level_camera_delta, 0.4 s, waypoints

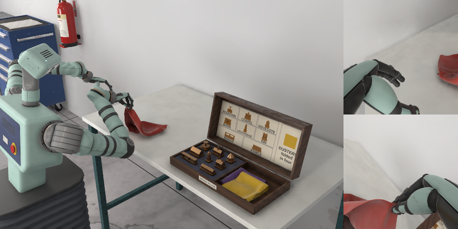R -229 779 1718, 39 89 25, 67 -46 58, 0, tips 11 38 105, 17 43 106, 2 41 106. L -375 788 1910, 32 90 -30, -79 8 -60, 49, tips 13 -9 105, 18 -70 106, 3 -70 106. Base. Camera 953, -1 43 90, 100 3 0

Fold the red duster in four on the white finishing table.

R509445515491497519501t504520492i499486494m501494497 L493501495485498492501t500499500i500499500m500499500 B499499500
